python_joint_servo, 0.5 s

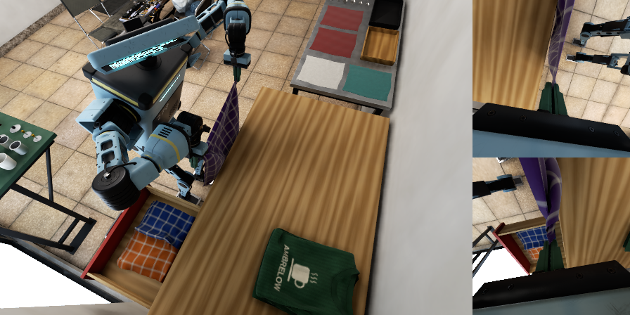R joints 136 45 -106 134 101 -95 -5, 346 -221 1016, 0 -27 -96, 100 1 0, 2. L joints 142 64 -98 132 -66 87 159, 350 234 1081, 1 -14 -99, -100 -1 -1, 2. Torso joints 437. Base. Camera 722 -565 1852, -24 45 -86, 92 38 -5
right.servo_j([2.381, 0.778, -1.846, 2.334, 1.770, -1.659, -0.082])
right.gripper.move(0.002)
left.servo_j([2.479, 1.112, -1.718, 2.303, -1.158, 1.513, 2.769])
left.gripper.move(0.002)
torso.move(0.437)
base.move(0.000, 0.000, 0.000)

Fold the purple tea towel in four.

right.servo_j([2.384, 0.780, -1.844, 2.344, 1.772, -1.660, -0.074])
right.gripper.move(0.000)
left.servo_j([2.483, 1.117, -1.716, 2.313, -1.155, 1.514, 2.774])
left.gripper.move(0.004)
base.move(0.082, 0.002, 0.005)
